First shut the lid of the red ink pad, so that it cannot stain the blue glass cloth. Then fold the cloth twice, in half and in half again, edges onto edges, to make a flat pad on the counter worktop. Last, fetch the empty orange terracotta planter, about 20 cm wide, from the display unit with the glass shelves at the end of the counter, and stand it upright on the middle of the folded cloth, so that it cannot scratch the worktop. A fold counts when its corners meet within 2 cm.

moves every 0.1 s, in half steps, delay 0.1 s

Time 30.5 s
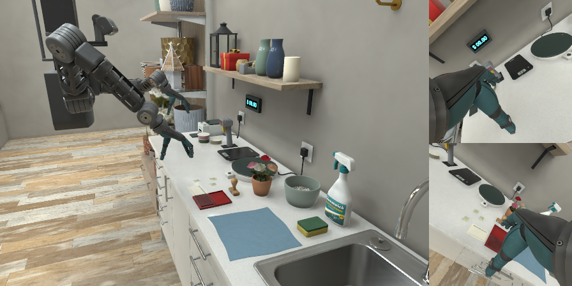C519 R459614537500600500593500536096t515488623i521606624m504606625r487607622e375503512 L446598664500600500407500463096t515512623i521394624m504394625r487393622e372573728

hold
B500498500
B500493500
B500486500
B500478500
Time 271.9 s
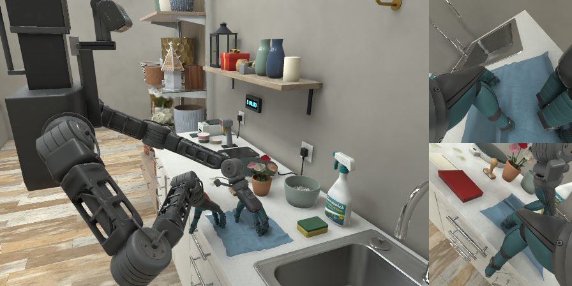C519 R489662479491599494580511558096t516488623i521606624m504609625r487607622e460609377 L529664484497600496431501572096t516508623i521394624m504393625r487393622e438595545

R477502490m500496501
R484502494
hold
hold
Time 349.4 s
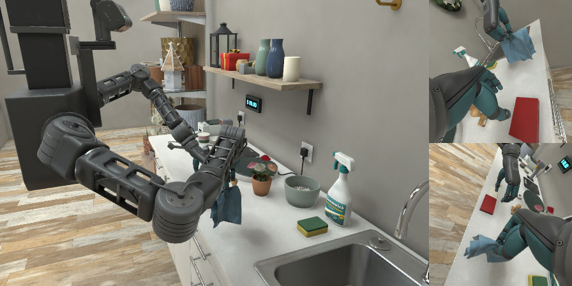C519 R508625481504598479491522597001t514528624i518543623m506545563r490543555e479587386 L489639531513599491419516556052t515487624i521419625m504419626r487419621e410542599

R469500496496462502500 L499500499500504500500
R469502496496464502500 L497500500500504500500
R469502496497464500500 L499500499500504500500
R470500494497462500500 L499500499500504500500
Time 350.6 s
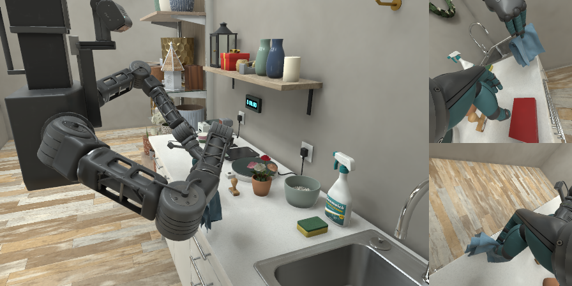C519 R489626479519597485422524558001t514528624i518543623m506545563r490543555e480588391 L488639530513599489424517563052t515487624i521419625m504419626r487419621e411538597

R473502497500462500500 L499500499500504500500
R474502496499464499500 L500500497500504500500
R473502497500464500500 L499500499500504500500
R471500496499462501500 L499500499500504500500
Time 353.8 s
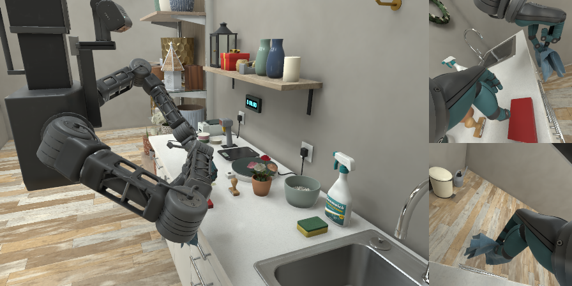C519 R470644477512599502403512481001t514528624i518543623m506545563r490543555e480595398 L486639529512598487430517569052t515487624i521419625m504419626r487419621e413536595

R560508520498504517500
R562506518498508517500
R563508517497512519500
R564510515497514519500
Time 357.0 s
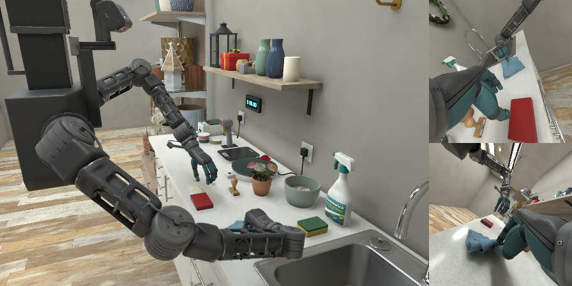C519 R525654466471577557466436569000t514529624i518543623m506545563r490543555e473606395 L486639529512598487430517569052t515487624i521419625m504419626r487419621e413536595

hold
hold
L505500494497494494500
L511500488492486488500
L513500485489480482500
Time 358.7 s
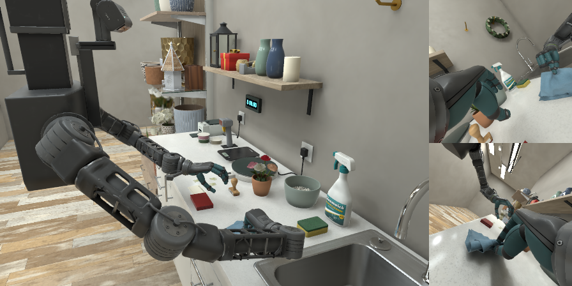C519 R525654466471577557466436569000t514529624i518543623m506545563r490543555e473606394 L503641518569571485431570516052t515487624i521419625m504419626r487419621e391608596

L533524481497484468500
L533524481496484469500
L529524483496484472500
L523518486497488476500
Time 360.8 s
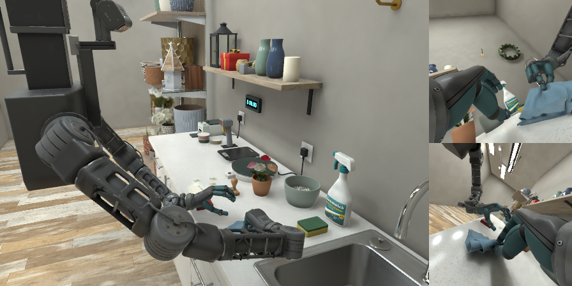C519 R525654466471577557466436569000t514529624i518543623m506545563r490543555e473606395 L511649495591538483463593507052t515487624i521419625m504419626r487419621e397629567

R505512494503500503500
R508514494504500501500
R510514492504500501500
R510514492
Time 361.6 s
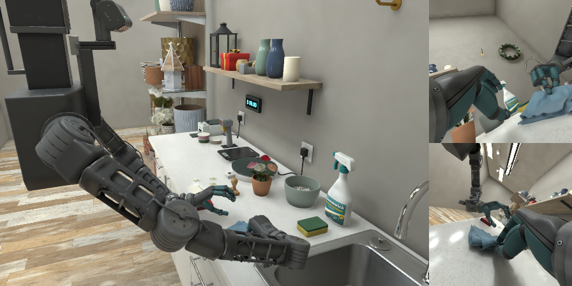C519 R528658464470574560467433566000t514529624i518543623m506545563r490543555e475606402 L511649495591538483463593507052t515487624i521419625m504419626r487419621e397629567

hold
hold
R499504501496500499500
R499510501493500496500
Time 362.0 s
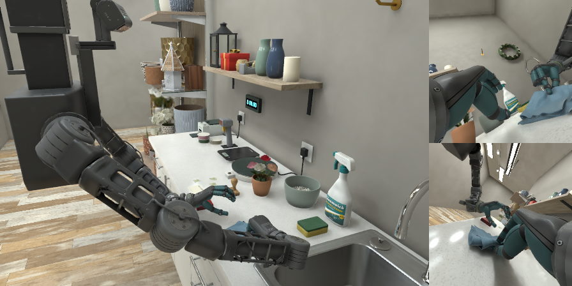C519 R528658464470574560467433566000t514529624i518543623m506545563r490543555e475606401 L511649495591538483463593507052t515487624i521419625m504419626r487419621e397629567

R499510501491498495500
R500508503493500496500
R500504503494500497500
hold
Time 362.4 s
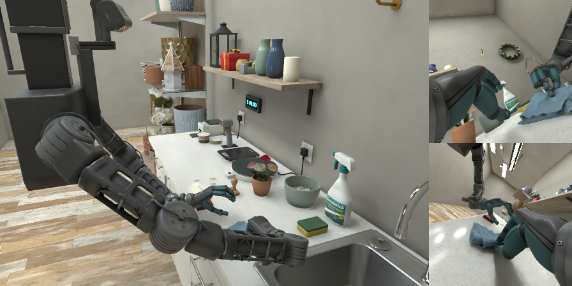C519 R528660464472578556465438570000t514529624i518543623m506545563r490543555e474606400 L511649495591538483463593507052t515487624i521419625m504419626r487419621e397629567

hold
R500500500t503516496
R500498500t502509498i500498498m500500503r500499502
Rt502496500i498518503m500499506r500497506
R501496499499502499500t501488501i497531503m500499510r500499507
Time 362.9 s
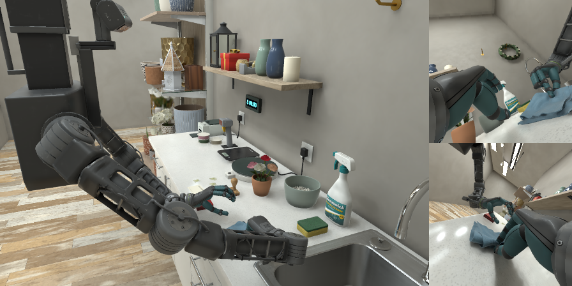C519 R528661464472579555465439571000t514529624i518544623m506545563r490543556e474606400 L511649495591538483463593507052t515487624i521419625m504419626r487419621e397629567

R503494494497502497500t501485501i498527502m500499508r500500507
R505494488496500496500i499520500r500499505
R510494482494500497500t500490500i500508499m500500502
R514492478491500498500t500491500
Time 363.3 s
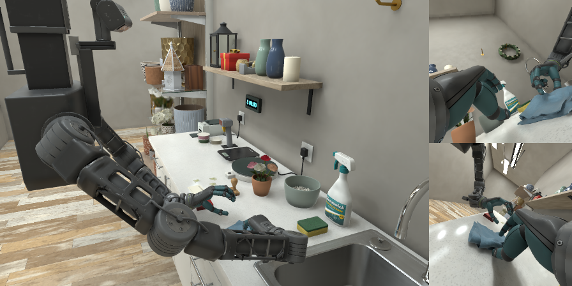C519 R528659463474581553464441572023t515521624i515574626m506543573r490541564e474605397 L511649495591538483463593507052t515487624i521419625m504419626r487419621e397629567

R514484475487500494500t500493500
R512474478484500491500t500498500
R509460484478500488500t500502500e503466455
R507450490474500487500t500503500
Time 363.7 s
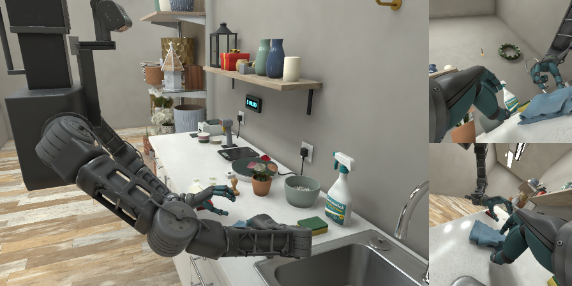C519 R531656458478586546462449577033t515512624i515578625m507543574r490540566e474602393 L511649495591538483463593507052t515487624i521419625m504419626r487419621e397629567

R506454484477508490500t500503500
R507466474483518492500
R507472466484524494500
R509468463484526494500
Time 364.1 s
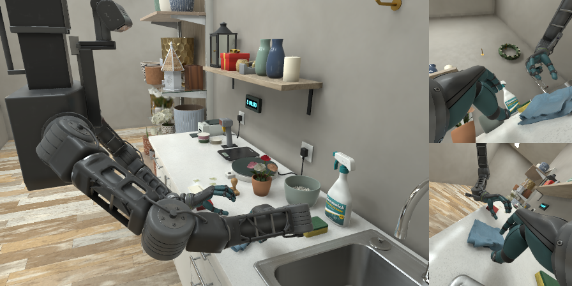C519 R533648453486594531464466587030t515515624i515578625m507543574r490540566e473595382 L511649495591538483463593507052t515487624i521419625m504419626r487419621e397629567

R511470461484526494500
R511474461483528495500
R508482464486530498500
R507488469487530499500
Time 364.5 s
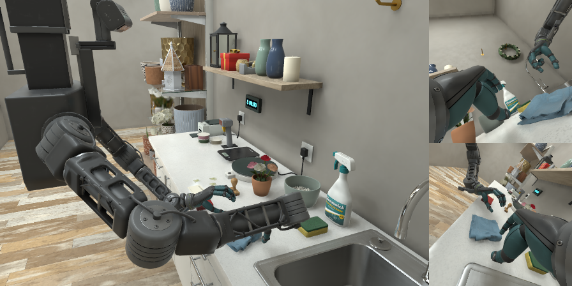C519 R535642445495598521481479596030t515516624i515578625m507543574r490540566e468589371 L511649495591538483463593507052t515487624i521419625m504419626r487419621e397629567

R506492470489530501500
R507492469489530501500
R507494466487532499500
R507494466487532499500
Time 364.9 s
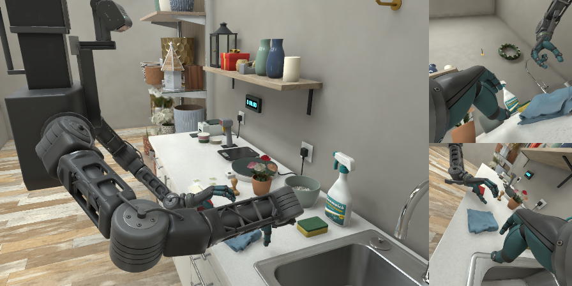C519 R537640438499599512503488599030t515516624i515578625m507543574r490540566e464584363 L511649495591538483463593507052t515487624i521419625m504419626r487419621e397629567

R505494467489530501500
R504496469490526502500
R503496476492520500500
R503498484494516500500
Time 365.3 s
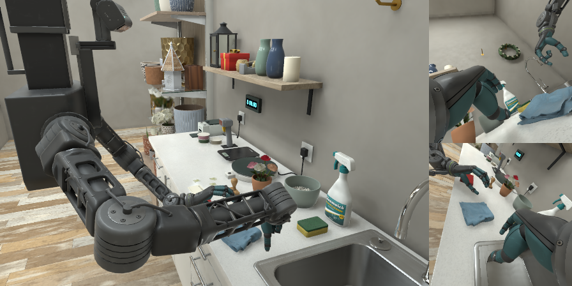C519 R538638430500600504525497597030t515516624i515578625m507543574r490540566e460579358 L511649495591538483463593507052t515487624i521419625m504419626r487419621e397629567

R502498491
R501500496497502500500
R500500500
R500500503500500500500
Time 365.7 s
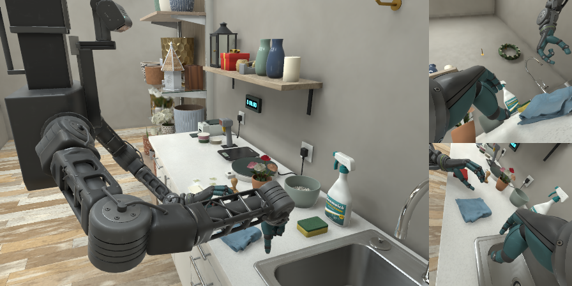C519 R538638427500600500532500595030t515516624i515578625m507543574r490540566e459578357 L511649495591538483463593507052t515487624i521419625m504419626r487419621e397629567

hold
Rt500497501i500504501m499500504r500500501
Rt500489502i502511502m499503521r500498513
Rt500480500i504522500m498523542r499510539
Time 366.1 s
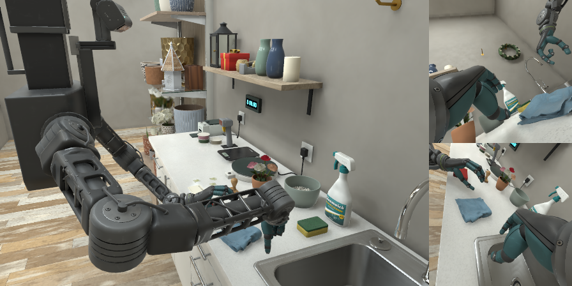C519 R538638428500600500532500595033t515514625i515580626m506543577r490540567e459578357 L511649495591538483463593507052t515487624i521419625m504419626r487419621e397629567

Rt500478498i505522498m498555544r498546554
Rt500483497i504513498m499552528r498564540
Ri502507498m500536508r499555515
Rm500517500r500524501
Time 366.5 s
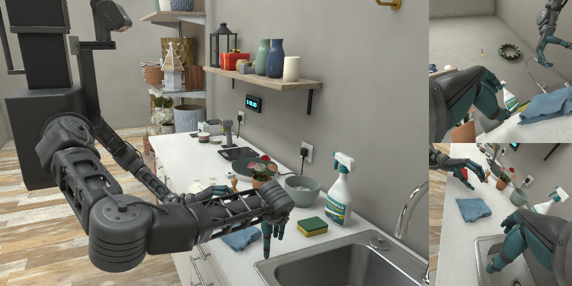C519 R538638428500600500532500595093t515490623i521603625m504594625r488589624e459578357 L511649495591538483463593507052t515487624i521419625m504419626r487419621e397629567

Rm500509500r500510498
hold
hold
hold
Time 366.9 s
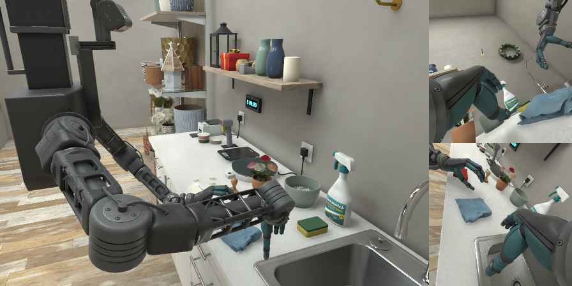C519 R538638428500600500532500595096t515488623i521606624m504606625r488606621e459578357 L511649495591538483463593507052t515487624i521419625m504419626r487419621e397629567

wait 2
R494504516500504500500t500517502i500483502m500488500r500487500 L510498495500498506500
R488508537500510500500e507494504 L521498489502496513500
R482512556500514500500t500515501i500486501m500488500r500488500e507502507 L529496483504496520500
R481512566500516500500t500510500i500491500m500488500r500488500e511512512 L533496481504496522500
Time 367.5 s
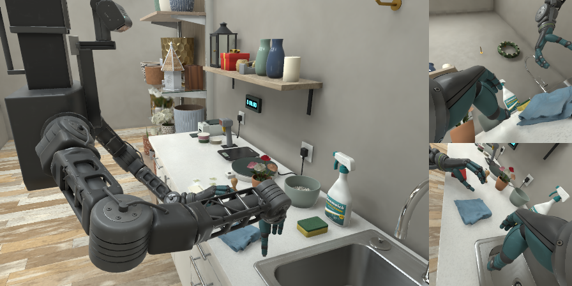C519 R537639431500600500535500594079t515500625i521592626m504597625r488596621e459577357 L513649494590542485459591507052t515487624i521419625m504419626r487419621e398629565

R477520573500516500500t500504500i500498500m500488500r500489500e512518516 L534494480503494524500
R480522573500516500500t500505500i500497500m500495500r500495500e517518520 L533498481504494525500
R482524570500518500500t500499500i500501500r500497500 L533500481504496525500
R485526570501518499500t500505500i500498500m500501500 L533506484503496524500
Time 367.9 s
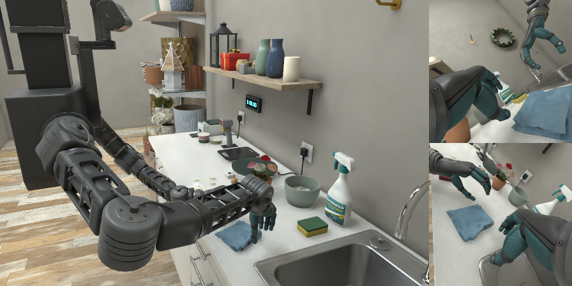C519 R533643446500600500546500589061t515509625i521586626m504584625r488584621e462581361 L520649490581557489444582507052t515487624i521419625m504419626r487419621e402629559

R485528567501516499500t500502500i500497500m500497500 L529518489502498521500
R486528560500514500500t500504500i500499500m500498500 L522532493502500518500
R488522549500512500500t500510499i500495499m500495499 L514536496
R492516536500510500500t500502500i500500499m500499500 L506528500502500504500
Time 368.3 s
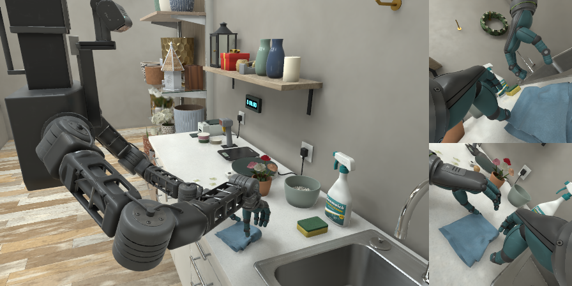C519 R530649460500600500556500583056t515512625i521583626m504583625r488583621e466586367 L526653487572569492431572508052t515487624i521419625m504419626r487419621e408627555

R495510517t500497500i500500499 L500518500
Ri500501500 L500506500
hold
hold
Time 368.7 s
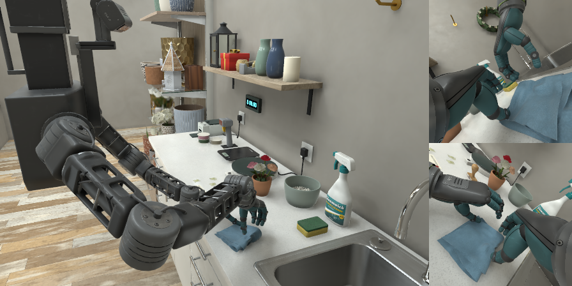C519 R529651465500600500560500580054t515513625i521582625m504582625r488583621e468589370 L527657487570571492430571509051t515486624i521419625m504419626r487419621e408628553

hold
Lt500502500
R499504499 L500496500
R494514497 L500488500
R494524497501500501500 L500482500t500502500e506494511
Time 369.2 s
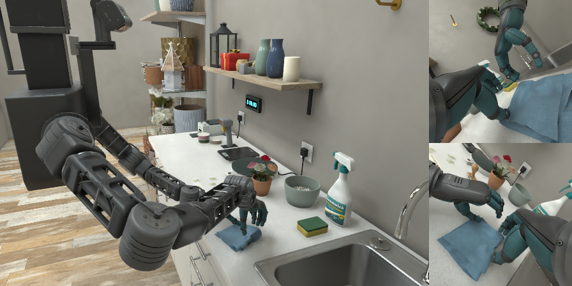C519 R529652465500600500560500580055t515512625i521582625m504582625r488583621e468589370 L526657487570571492430571509052t515486624i521419625m504419626r487419621e408628553

R496530499 L497478500
R499532501 L496480502t501500500
R497530503 L494484500t500499500
R497528503 L496492502
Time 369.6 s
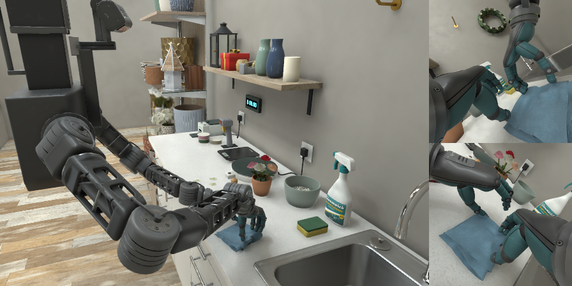C519 R528658465500600500560500580055t515512625i521582625m504582625r488583621e467591370 L526653487570571492430571509053t515487624i521419625m504419626r487419621e409627555

R499524501
R499518501
R500514500 L500500500
R500512500
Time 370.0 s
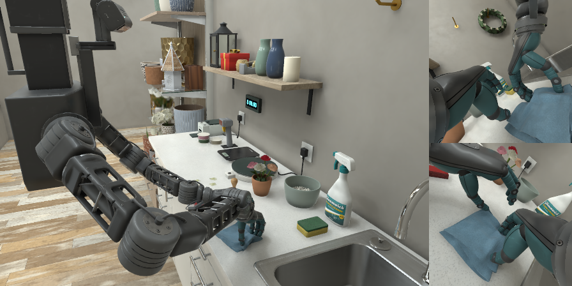C519 R528662465500600500560500580055t515512625i521582625m504582625r488583621e467593371 L525652487570571492430571509052t515487624i521419625m504419626r487419621e409627556

hold
hold
Ri500501501m500501500
hold
Ri501502500
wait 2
Rt500500499m500501500
R497498497
R497480497
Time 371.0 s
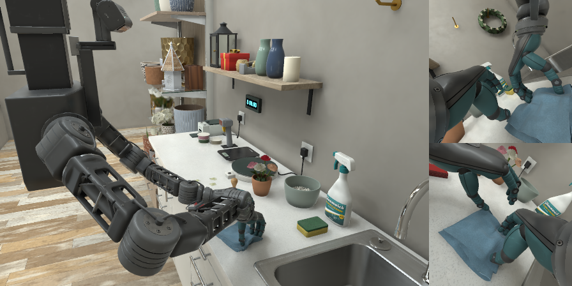C519 R528663465500600501560499580056t515511624i521582625m504582625r488583621e467594372 L526652487570571492430571509052t515487624i521419625m504419626r487419621e409627556

R501454493500498500500i500501500m500501501r499500501
R505430483500496500500i499500500m500500501e500462479
R509426463500490500500t500500501i499499500m500499500r500501500
R515436438497482500500r501500499
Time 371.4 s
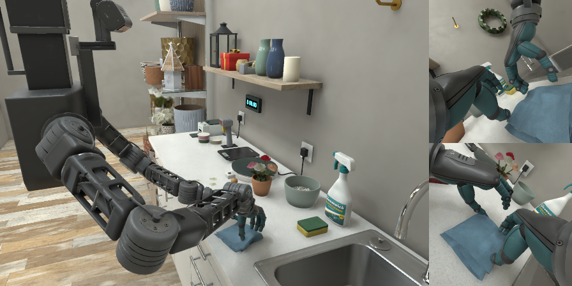C519 R528654464500600500559500581057t515511624i521583625m504584626r487583622e467589369 L525652487570571492430571509052t515487624i521419625m504419626r487419621e409627556

R521450420497476500500
R525462410499476501500
R527474408500478500500
R525482412500478500500
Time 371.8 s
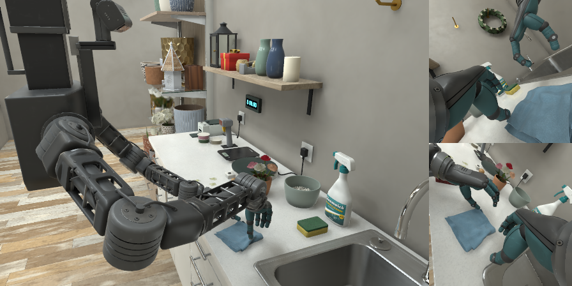C519 R532643448500600499546501589056t515511625i521582625m504582625r488583621e463581361 L525652487570571492430571509052t515487624i521419625m504419626r487419621e409627556

R523488424500480500500
R520490442500486500500
R512494463499492501500
R503498484499496501500
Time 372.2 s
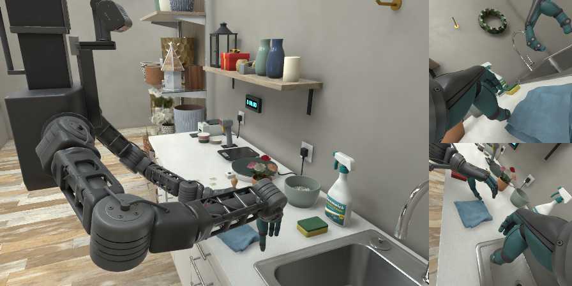C519 R537639432500600500533500594056t515511625i521582625m504582625r488583621e459577357 L525652487570571492430571509052t515487624i521419625m504419626r487419621e409627556

R501500499
hold
hold
L495472506499496504500
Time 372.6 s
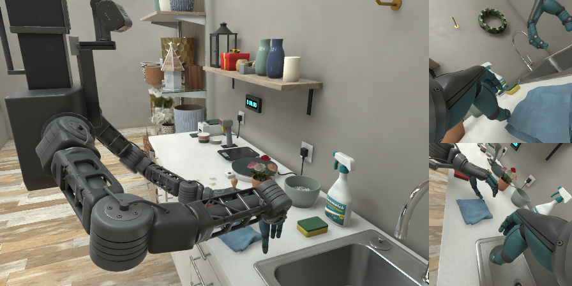C519 R537639430500600500532500595056t515511625i521582625m504582625r488583621e459577357 L525652487570571492430571509052t515487624i521419625m504419626r487419621e409627556

L485442513499492510500
L477418525499488516500e512476538
L471412538500486518500e514472545
L463420556500486518500e502476548
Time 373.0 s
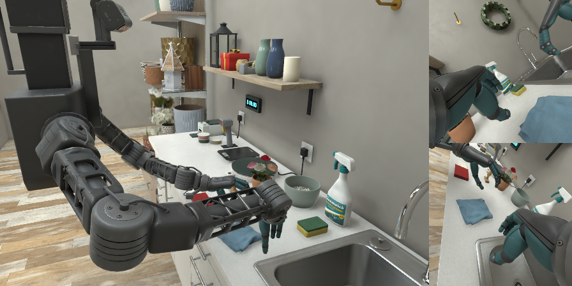C519 R537639430500600500532500595056t515511625i521582625m504582625r488583621e459577357 L522639491565576496424565503052t515487624i521419625m504419626r487419621e410624560

L456436573497482519500e487484550
L452452586497478516500e477488549
L454464593496478513500e470492548
L454474596495478512500e463492550
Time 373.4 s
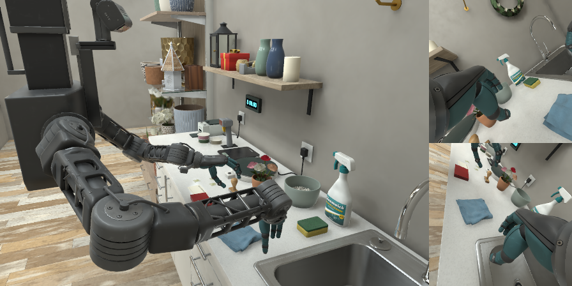C519 R537639430500600500532500595056t515511625i521582625m504582625r488583621e459577357 L512627508555584503417555491052t515487624i521419625m504419626r487419621e408620571

L454480599495478512500
L454480599495480512500
L454480599495480512500
L454480599496480510500e457480550
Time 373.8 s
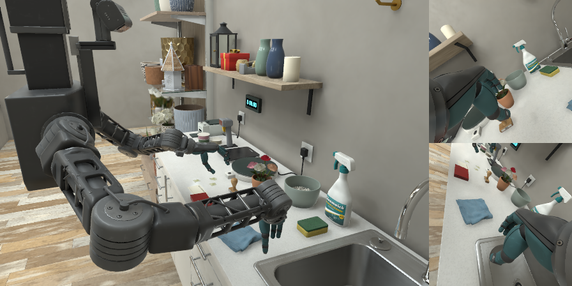C519 R537639430500600500532500595056t515511625i521582625m504582625r488583621e459577357 L502622529547588507415547476052t515487624i521419625m504419626r487419621e399618582

L454480599496480510500e457474550
L454478599498478511500e457472547
L452480597495478512500
L454480599495480512500
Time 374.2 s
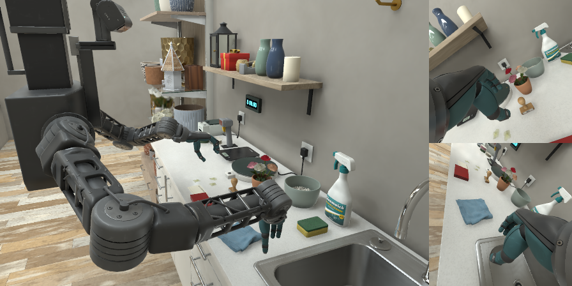C519 R537639430500600500532500595056t515511625i521582625m504582625r488583621e459577357 L492618550538592511416540462052t515487624i521419625m504419626r487419621e389613593

L454480599495480512500
L454480599496480510500e450460541
L454480599496480510500
L454478599498480511500
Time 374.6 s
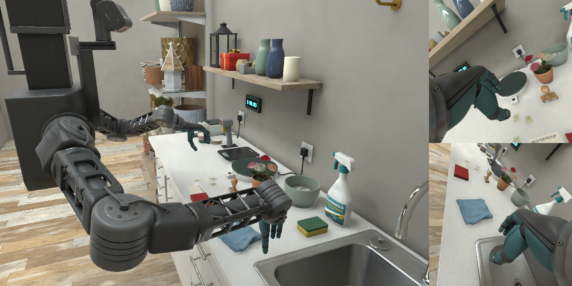C519 R537639430500600500532500595056t515511625i521582625m504582625r488583621e459577357 L482614571529595512420531449052t515487624i521419625m504419626r487419621e378607601

L454478599495480512500
L454478599495480512500
L452472597496480510500e450446525
L451466593496478510500e454442524
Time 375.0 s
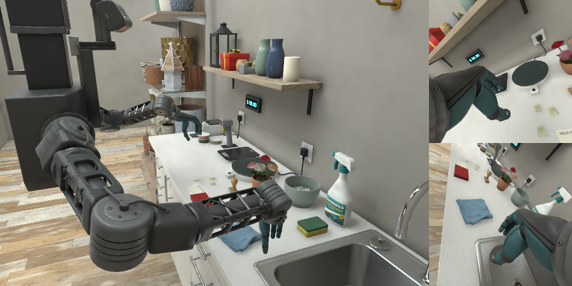C519 R537639430500600500532500595056t515511625i521582625m504582625r488583621e459577357 L472609593519597513426523436052t515487624i521419625m504419626r487419621e367597608

L451460590496478510500
L451454587496480507500
L449448583496480504500
L447440579497480503500
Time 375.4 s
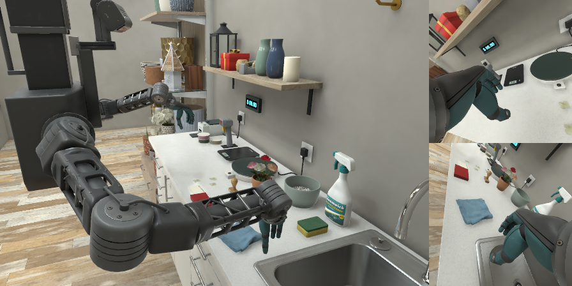C519 R537639430500600500532500595056t515511625i521582625m504582625r488583621e459577357 L461600612512599512436517425052t515487624i521419625m504419626r487419621e357585613

L449434575499480501500
L448432572499480501500
L448430569499480501500e453406498
L448428569499480501500e456396492
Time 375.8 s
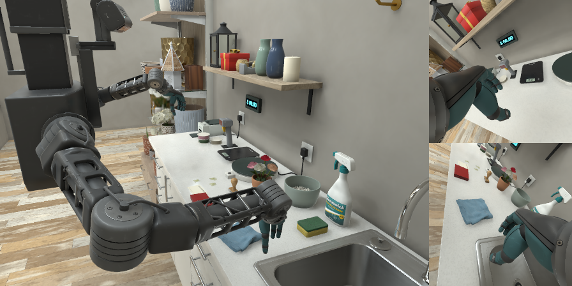C519 R537639430500600500532500595056t515511625i521582625m504582625r488583621e459577357 L450586628509599512447515416052t515487624i521419625m504419626r487419621e347570614

L448428569499480501500e461414486
L448430569497480500500e471434484
L448430569497480500500e480452487
L448430569499480501500e491470492
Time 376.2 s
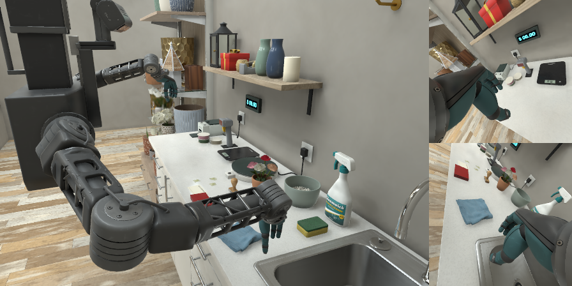C519 R537639430500600500532500595056t515511625i521582625m504582625r488583621e459577357 L439571643506599511460513409052t515487624i521419625m504419626r487419621e338552612

L448430569497480503500e497476494
L448430569497480503500e500462492
L450430570499480501500
L451432566499480501500
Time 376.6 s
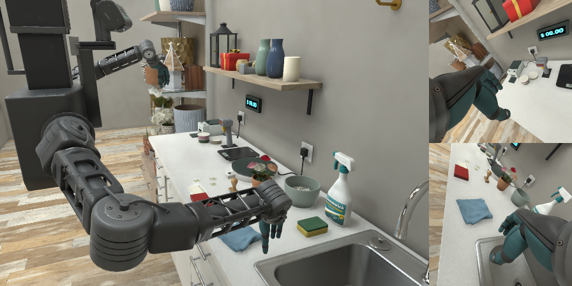C519 R537639430500600500532501595056t515511625i521582625m504582625r488583621e459577357 L428555658503599510474510404052t515487624i521419625m504419626r487419621e337545610

L455436562499482501500
L463448550500486500500
L473464535500490500500
L487482518
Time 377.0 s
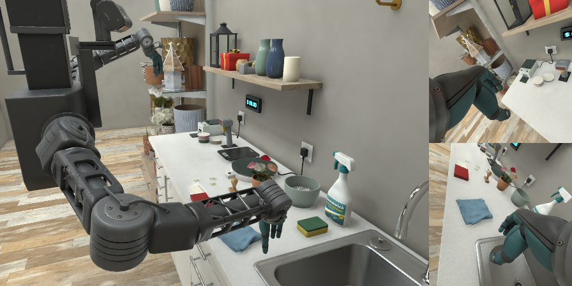C519 R537639430500600500532500595056t515511625i521582625m504582625r488583621e459577357 L419543670502600509486509401052t515487624i521419625m504419626r487419621e338534607

hold
L500500500
L500500500
hold
B500503500
B500506500
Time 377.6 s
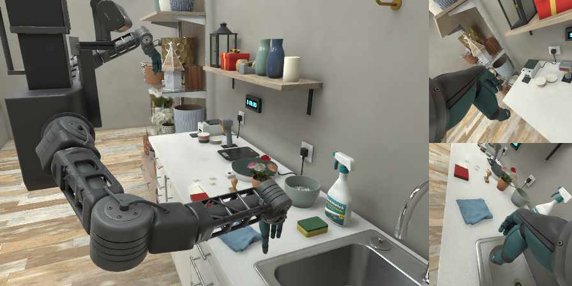C519 R537639430500600500532501595056t515511625i521582625m504582625r488583621e459577357 L418542671502600509487509401052t515487624i521419625m504419626r487419621e338532606

B500510500
B500515500
B500519500
B500523500
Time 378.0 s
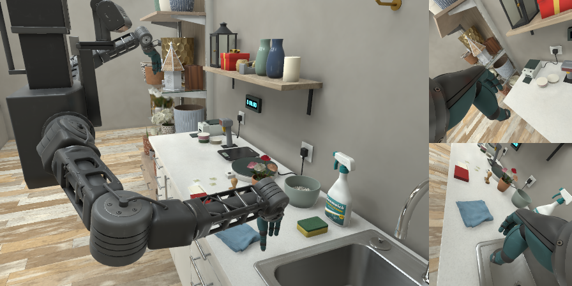C519 R536639433500600499532501595056t515511625i521582625m504582625r488583621e458577361 L417542675502600509487509401052t515487624i521419625m504419626r487419621e337532610

B500527500
B500531500
B500535500
B500539500
